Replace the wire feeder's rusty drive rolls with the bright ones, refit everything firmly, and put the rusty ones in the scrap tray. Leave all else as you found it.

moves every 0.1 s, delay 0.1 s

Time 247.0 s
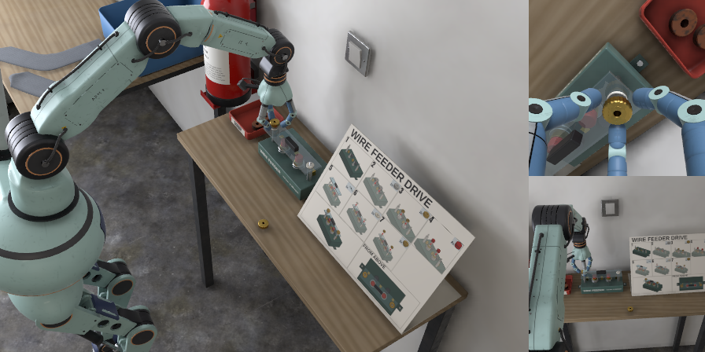C547 R508811590501600500552500585033t500476646i521513647m479513647e439709553

R500500500500444501500
R500500500500444500500
R500500500500444500500
R500500500499445500500
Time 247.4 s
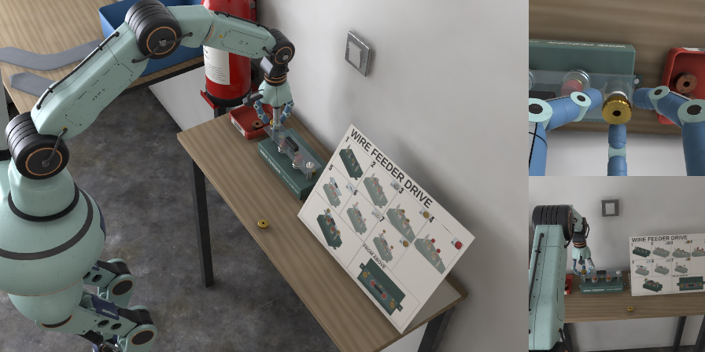C547 R508811590500600500472500596033t500476646i521513647m479513647e440709553

R500500500499444500500
R500500500500445500500
R500500500500447500500
R500500500500455500500
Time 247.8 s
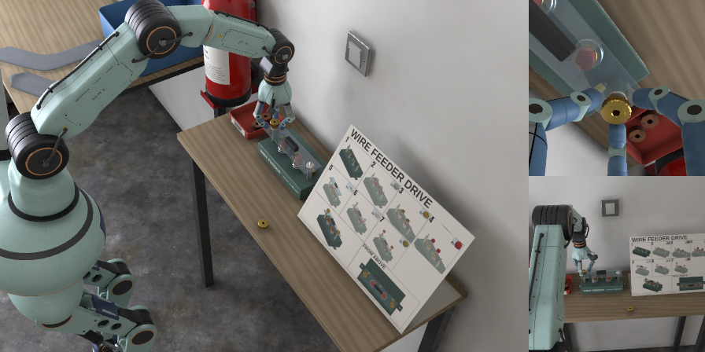C547 R508811589500600500410500544033t500476646i521513647m479513647e439709553

R500500500500466500500
R500500500500481500500
hold
hold
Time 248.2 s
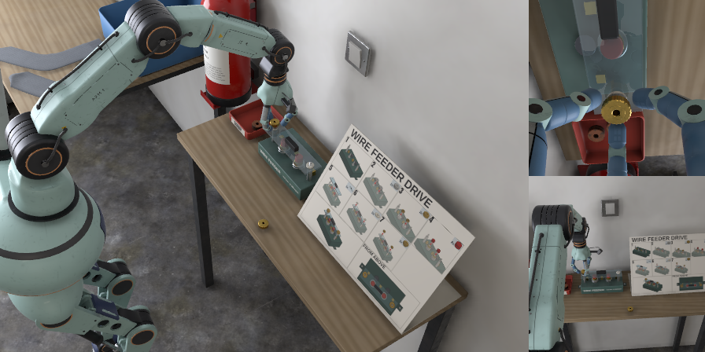C547 R508811590500600500400500503033t500476646i521513647m479513647e439709553

hold
R500500500500501500500t500504500i495497500m505497500
R500500500500502500500
R500500500500504500500t500504501i495497500m505497500
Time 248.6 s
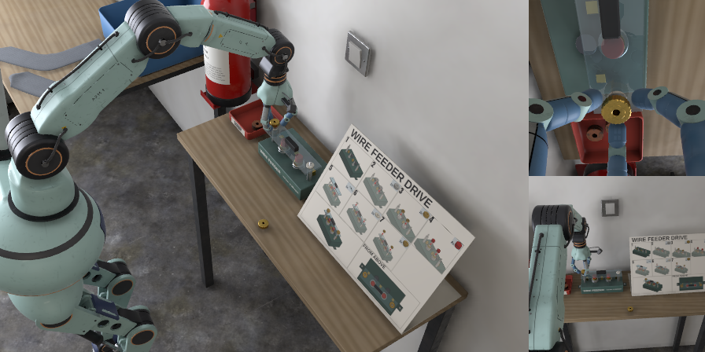C547 R508811590500600500400500504027t500478646i518511647m482511647e439709553

R500500500500506500500t500504500i495497499m505497499
R500500500500512500500t500501500i495497500m501499500
R500500500500519500500t500506497i492495496m508495496
R500500500500531500500t500512494i485492491m515490491
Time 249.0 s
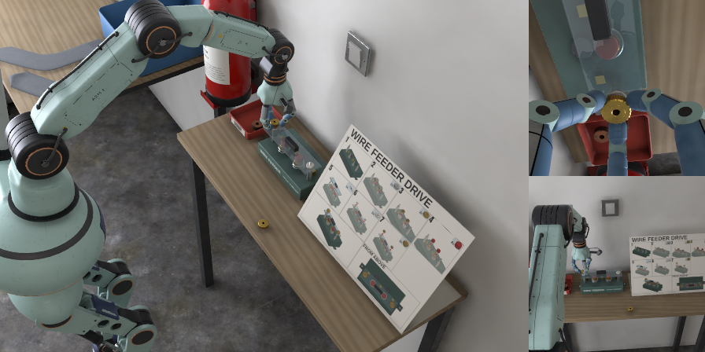C547 R508811590500600500402500522023t500480647i516509647m484510647e439709553

R500500500500542500500i485493491
R500500500500549500500t500512495i485493492m515489491
R500499500500555500500t500513494i483492491m517488490
R500499499500557500500t500515493i481491489m519487488
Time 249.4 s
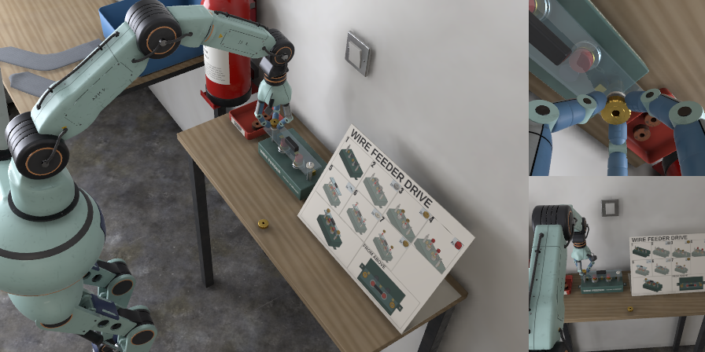C547 R508812590500600500441500580020t500481646i515508646m485510646e440709553

R500500499500557499500i480491488m520487487
R500499499500556499500
R500499499501557500500
R500500499501558500500
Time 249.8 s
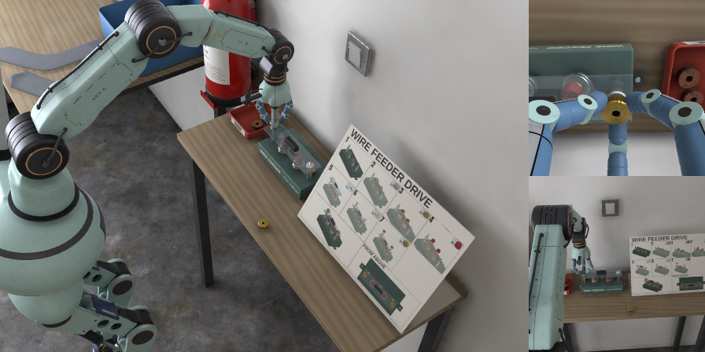C547 R508812590500600500522500598020t500482646i515509646m485510646e439709553

R500499499500557500500
R500499499500557500500
R500499499500556500500
R499499499500558500500
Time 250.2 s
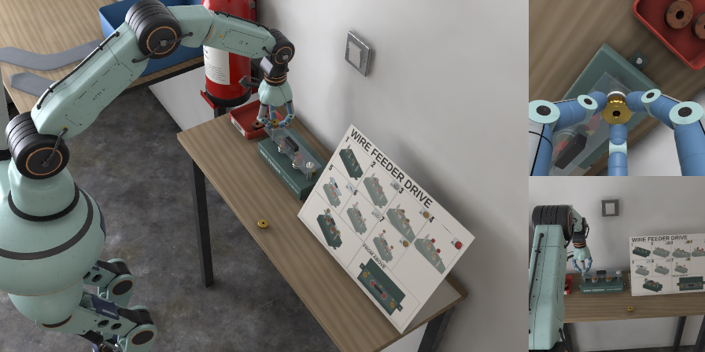C547 R508812590500600500588500548020t500482646i515509646m485510646e440709553

R499499499500558500500
R499499499500556499500
R499499499500557499500m519485488
R499499499501556500500
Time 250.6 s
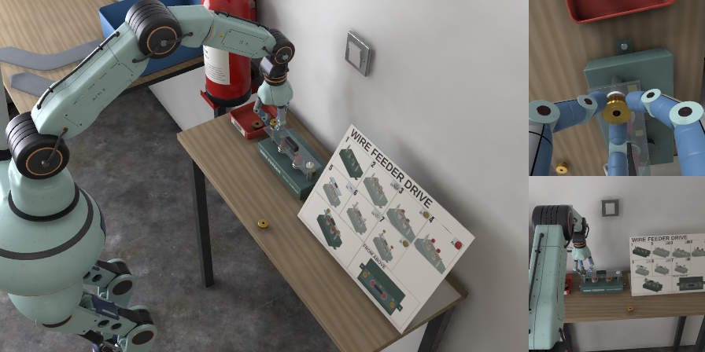C547 R508812590500600500594500465020t500482646i515509646m485510646e440709553

R499499500501557500500
R499499500500558500500
R499499500500557500500
R499499500500557499500
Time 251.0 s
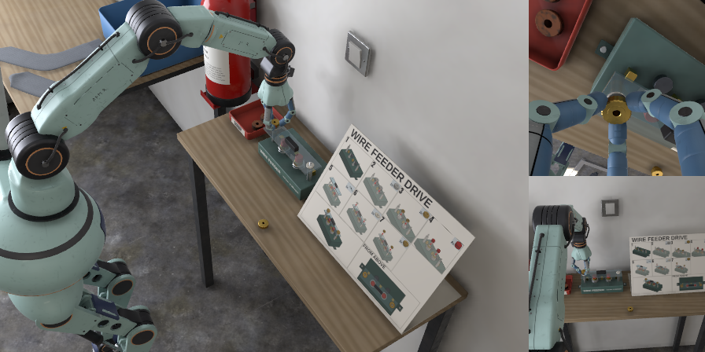C547 R508812589500600500524500403020t500482646i515509646m485510646e440710553

R499499500500557499500
R499499500500556500500
R499499500500556500500
R499499500500547500500
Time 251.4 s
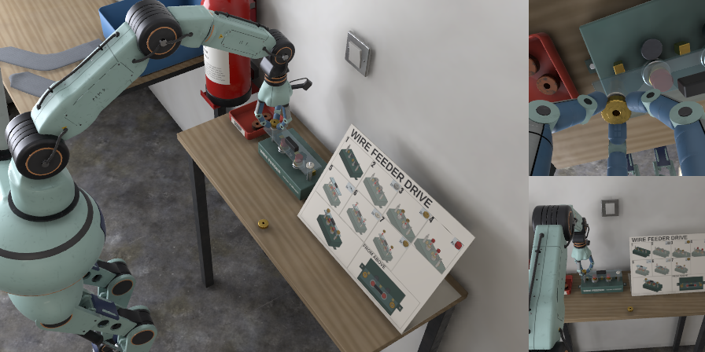C547 R508812589500600500453500412020t500482646i515509646m485509646e440709553

R499499500500534499500
R500499500500519499500i479491488
R500499500500507500500
hold
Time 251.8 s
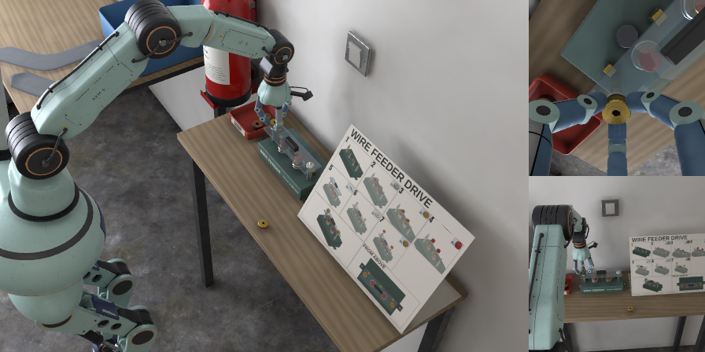C547 R508812589500600500427500431020t500481646i515509646m485509646e440709553

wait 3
R499499500
hold
hold
R499498500500498500500t500508497i489495495m510493495
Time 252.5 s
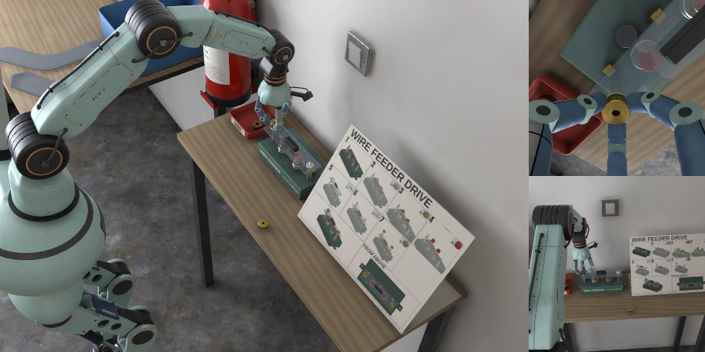C547 R508812589500600500427500431020t500481646i515509646m485509646e440709553

R499498500500495500500t500500499i499500500m501500500
R499499500500485500500t500498500i502501500m498501500
R499499500500473500500t500496500i503502500m497502500
R500500500500460500500i503502499m497502499
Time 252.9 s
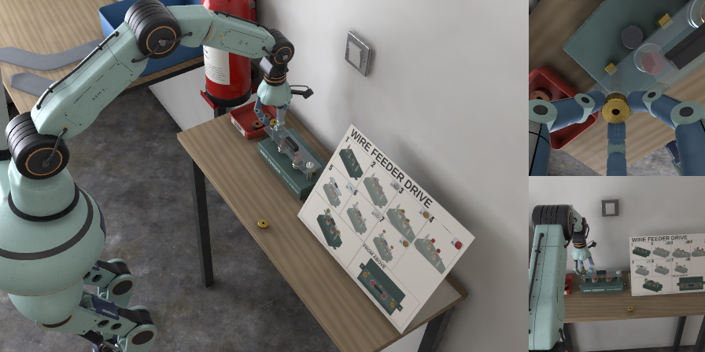C547 R508811589500600500451500413027t500477647i518511647m482510647e439709553

R500500500500450500500
R500500500500445501500
R500500500500445501500i502501500m498501500
R500501500500444500500
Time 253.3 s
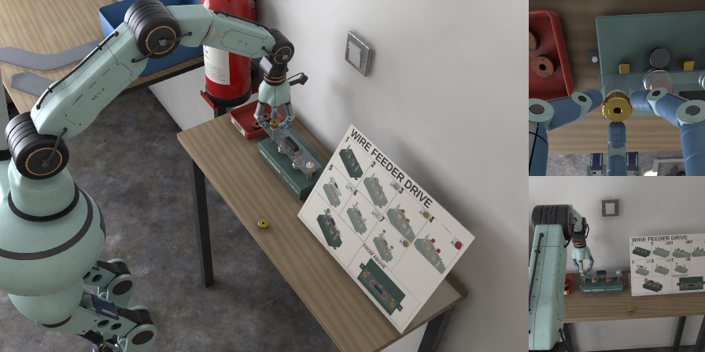C547 R508811589500600500520500402030t500476647i519512646m480511646e439709553

R500500500500445500500t500499500
R500499500499445500500
R500500500500444500500
R500500500500445500500
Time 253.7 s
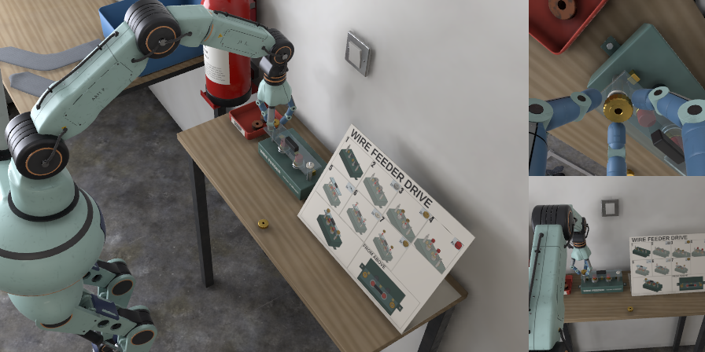C547 R508811590500600500586500449033t500476647i521513646m479512646e439709553

R501500500500444500500
R500500500499444501500
R500501500499444501500
R500500500500445500500
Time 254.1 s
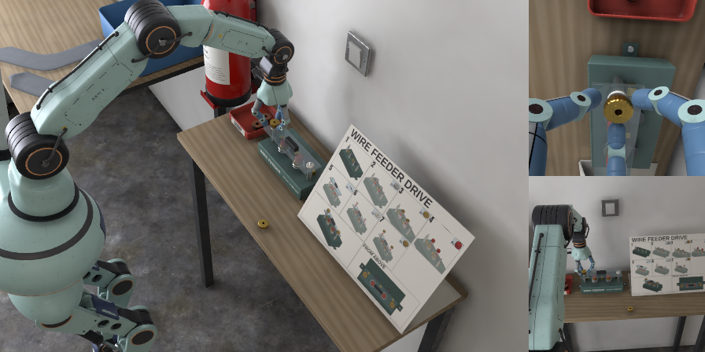C547 R508811589500600500595500530033t500475647i521513646m479512646e439709553

R500500500500445500500
R500500500500444500500
R500500500500444501500
R500500500499445500500
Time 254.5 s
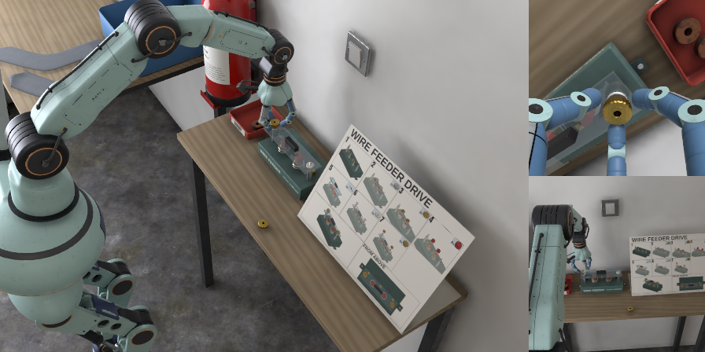C547 R508811589500600500533500594033t500475647i521513646m479512646e439709553

R500500500499445500500
R500499500500445500500
R500500500500445500500
R500500500500444500500
